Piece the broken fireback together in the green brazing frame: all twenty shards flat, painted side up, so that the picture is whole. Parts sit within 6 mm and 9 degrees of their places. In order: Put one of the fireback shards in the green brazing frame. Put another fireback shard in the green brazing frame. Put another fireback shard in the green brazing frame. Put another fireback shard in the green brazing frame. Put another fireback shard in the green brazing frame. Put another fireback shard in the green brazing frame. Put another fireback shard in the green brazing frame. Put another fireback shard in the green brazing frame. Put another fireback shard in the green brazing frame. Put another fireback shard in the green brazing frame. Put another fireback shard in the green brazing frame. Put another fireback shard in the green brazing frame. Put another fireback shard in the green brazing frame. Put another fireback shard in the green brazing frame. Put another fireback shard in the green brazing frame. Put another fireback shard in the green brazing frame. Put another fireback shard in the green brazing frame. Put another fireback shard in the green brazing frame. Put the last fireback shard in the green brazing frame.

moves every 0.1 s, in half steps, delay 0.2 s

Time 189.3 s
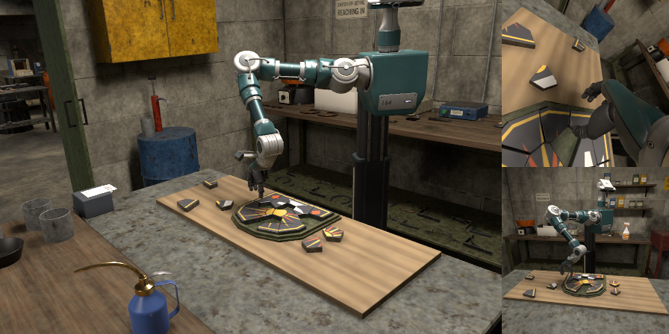C519 R494638597500600501468499595061t515509625i524584626m506585625r490541565l478539559e494534627

R398506499500526500500r500500501
R414518500500524500500
R437524501500518500500
R464526501501512502500
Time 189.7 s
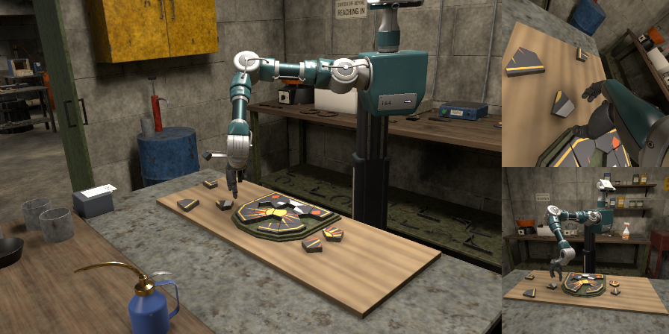C519 R473638596501600501486499599061t515509625i524584626m506585625r490540566l479539559e494534627

R487518502500506503500
hold
hold
R503500500
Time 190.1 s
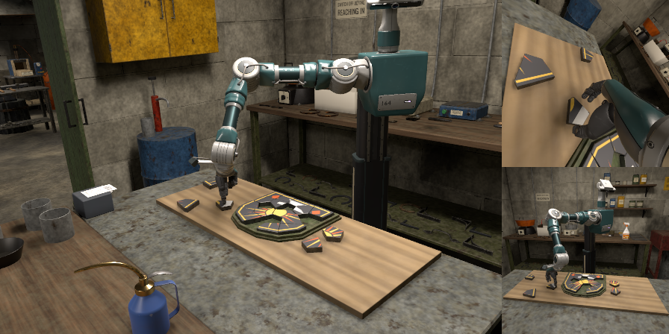C519 R466642596501600502493499600061t515509625i524584626m506585625r490540566l479539559e494539624

hold
Rt500498500i500503500m500502500
R503506500
R503514500
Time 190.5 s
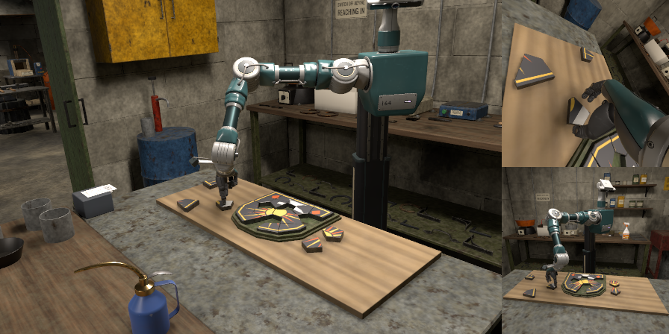C519 R466643596500600501493499600061t515509625i524584626m506585625r490540566l479539559e494539624

R503522500
R503524500499502498500
R503522500
R503516500
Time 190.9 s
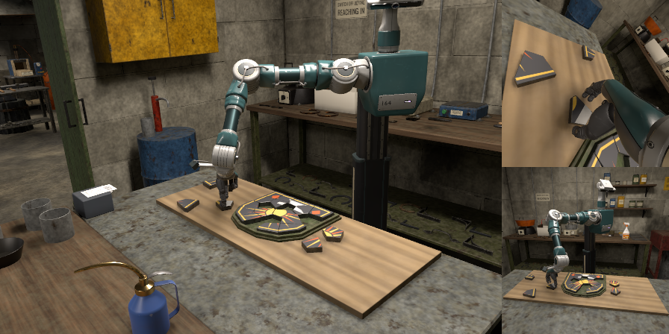C519 R466646596500600501493499600065t515507625i524587626m506587625r490540566l479539559e493540622

R502508503
hold
hold
R503498500
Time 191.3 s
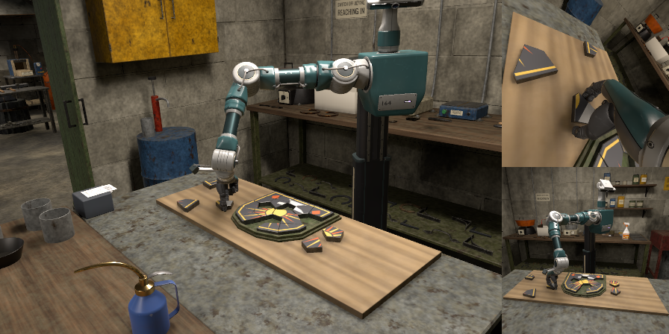C519 R466649596501600501494499600065t515507625i524587626m506587625r490540566l479539559e493542621

hold
Rt500504500i500496500m500494500
Rt500510500i500490500m500489500
Rt500511500i500489500m500488500
Rt500510500i500489500m500488500
Rt500498500i499501500m500491500
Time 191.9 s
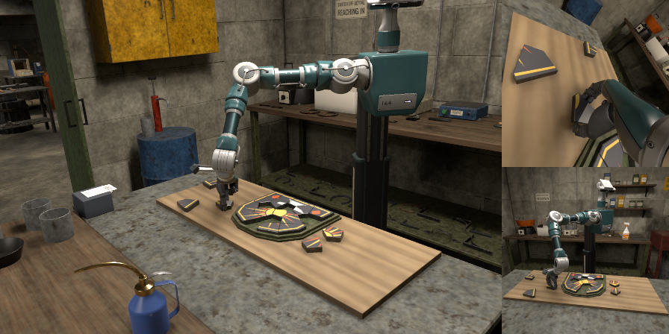C519 R466649596501600501494499600052t515513625i524581626m506579626r490540566l479539559e493542621

Rt501512498i499494499m500495498r500500499l500500499
Rt502528494i498488498m500490496r500500497l500500497
Rt503540489i498482496m500486494l501500497
Rt503537489r500500497
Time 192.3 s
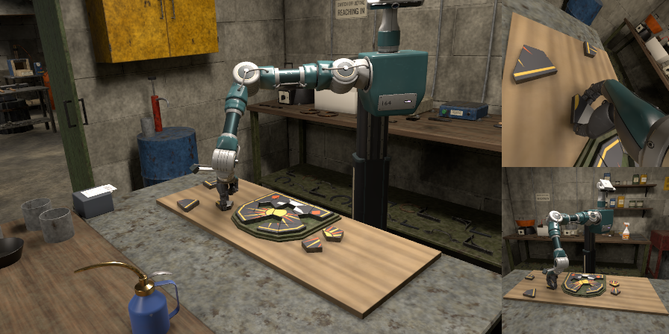C519 R466649596501600501494499600049t515513625i524579626m506574626r490540566l478539559e493542621

Rt504539488i499479495m499481493r500500497l501501498
Ri499479496l501501498
Rr500500497l500500498
Rt504538488r500500497l500500498
hold
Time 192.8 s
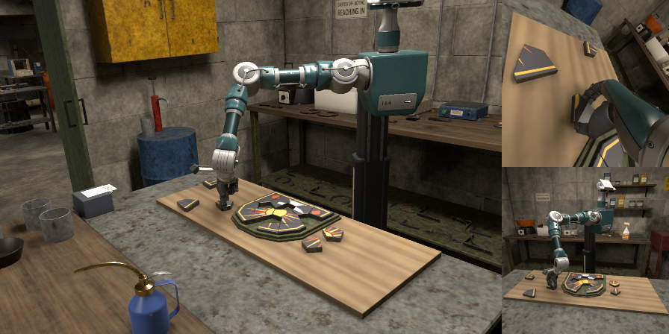C519 R466649596501600501494500600045t515516624i524578625m506574625r490540561l479540555e493542621

Rr500501497l500501498
R501498504
hold
Rr499501499l500501499
hold
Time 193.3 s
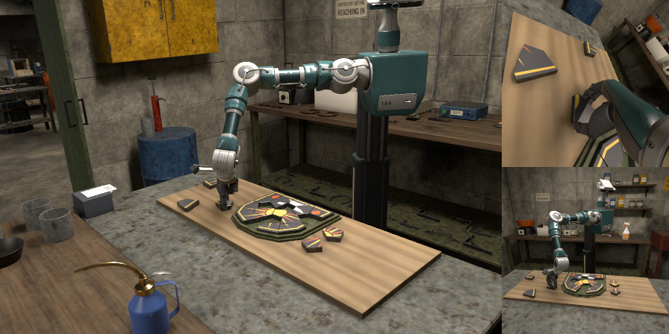C519 R466649596501600501494500600045t515516624i524578625m506574625r490541557l479541552e493542621

hold
R501492502r500501499
R503482500
R507460500500498500500
R518444497500494500500
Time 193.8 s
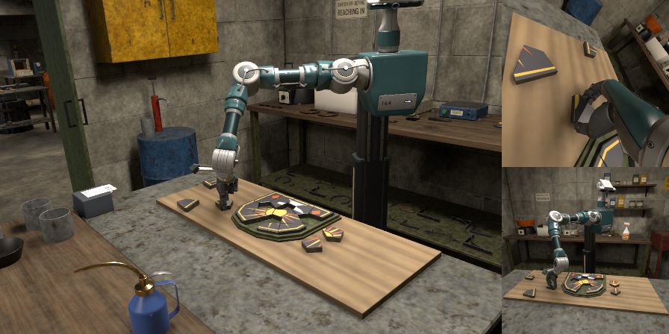C519 R466649596501600501494499600045t515516624i524578626m506574625r490542556l478542551e493542621

R544440486498482501500
R571452476500470500500
R590470468500462500500
R594486467500460500500
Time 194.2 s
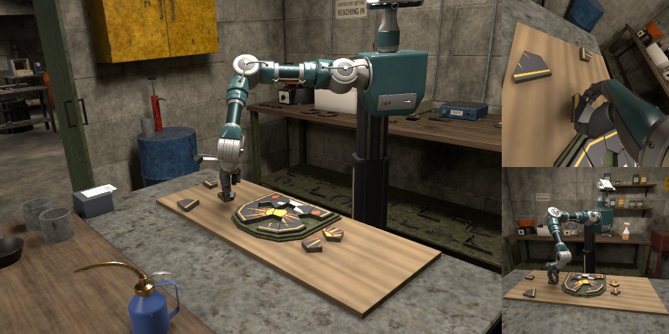C519 R470640595501600501489500599045t515516624i524578626m506574625r490542556l478542551e494536625

R594496467500460500500
R594498467500460500500
R596500469500462500500
R596500469500462500500
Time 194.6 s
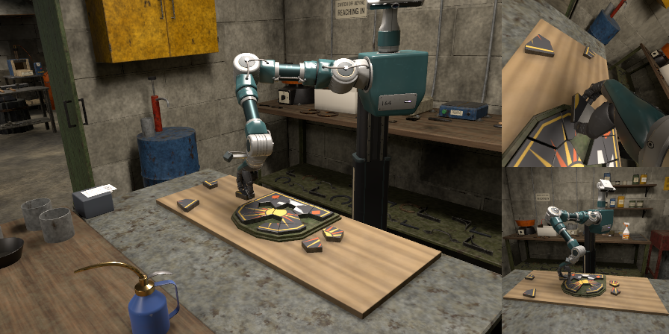C519 R487636588500600501463500593045t515516624i524578626m506574625r490542556l478542551e494535625

R596500469502462499500
R593502468502460499500
R585508471500464500500
R573514478500470500500
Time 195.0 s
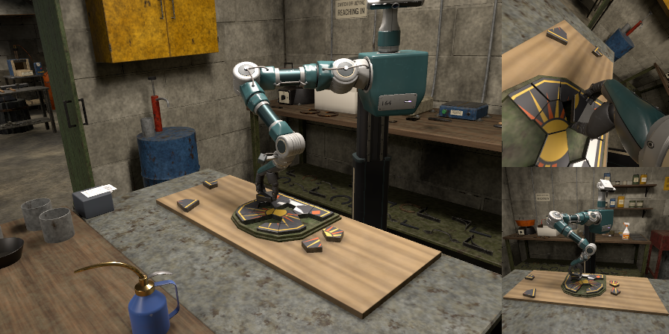C519 R506637582500600501439499579045t515516624i524578626m506574625r490542556l478542551e493542620

R550516487500478500500
R530514494500486500500
R512508499
hold
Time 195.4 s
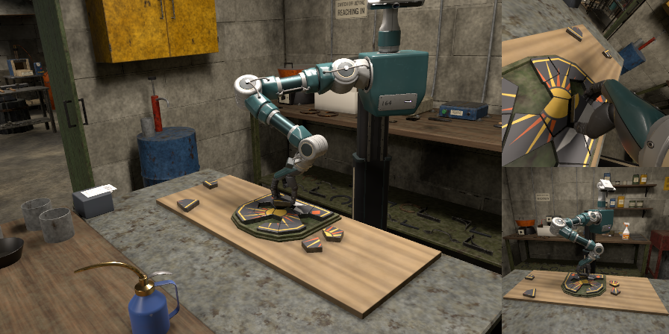C519 R520640577500600502423499563045t515516624i524578626m506574625r490542556l478542551e494553613

hold
hold
R502498503499498498500
R502502503499496498500
R502504503
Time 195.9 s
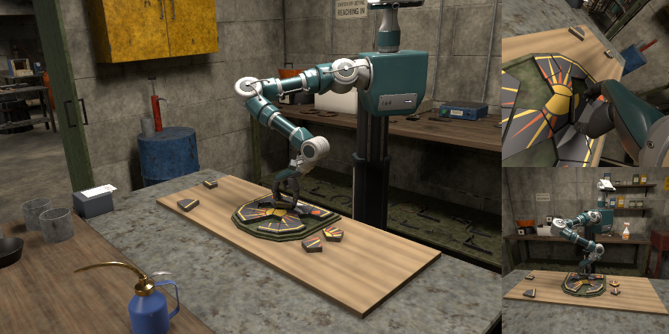C519 R521641576500600502422499562045t515516624i524578626m506574625r490542556l478542551e495554612

R504506502
R503506500
R503506500
R501502502
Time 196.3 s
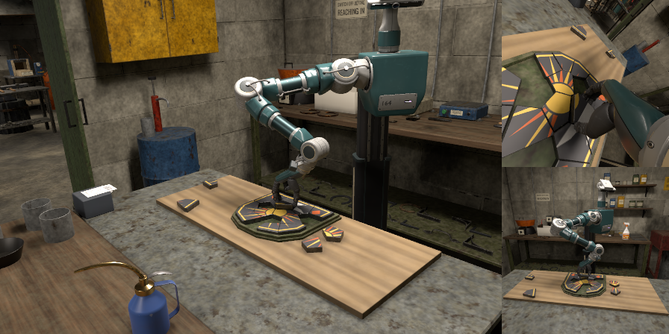C519 R521642577501600501421500561045t515516624i524578626m506574625r490542556l478542551e495555612

R502500503
hold
hold
hold
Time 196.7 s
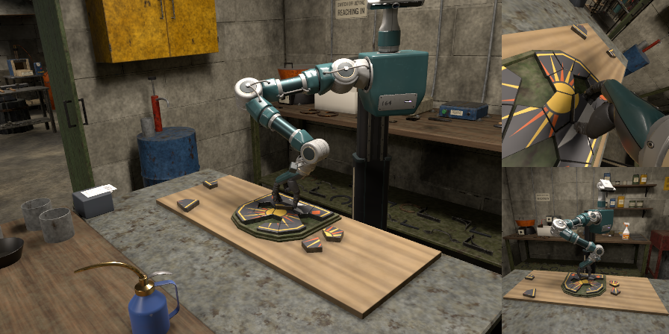C519 R521643576501600501421500561045t515516624i524578626m506574625r490542556l478542551e495555611

Rt501520496i499489498m500490497
Rt499500500i500499500m500499500
Rt500499500i500501500m500501500
Rt500499500i500502500m500502500
Rt500499500i500502500m500503500
Rt500493500i500507500m500508500r500500503l501498502
Rt500490500i500512500m500512500r500499504l501497503
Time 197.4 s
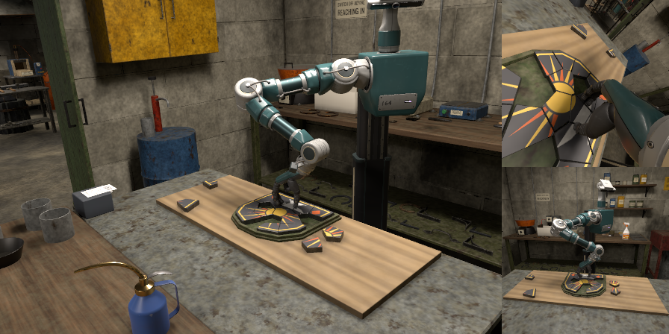C519 R521643577501600501421500561048t515515624i524580626m506575625r490542556l478542551e495555612

Rt500486500i500516500m500516500r500498507l500499504
Rt500485500i499514500m500517500r500500504l500499503
Rt500488500i500510500m500512500r500500504
Ri500504500r500500502l500500502
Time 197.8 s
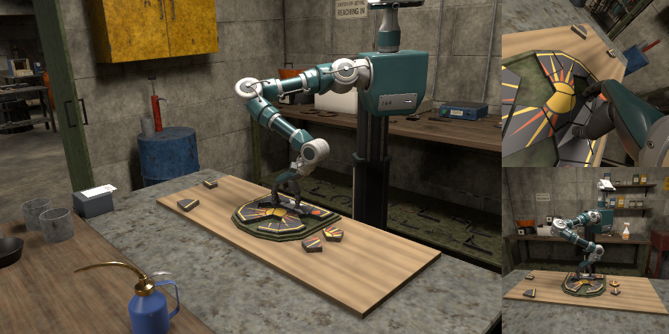C519 R521643576501600501421500561070t515505625i524592626m506588626r490541560l479539554e495555612

Ri500499500r500500502l500500502
R503494500i500498500r500500502
R502484499t500501500l501500502
R507474478498492501500r500499501e500492493
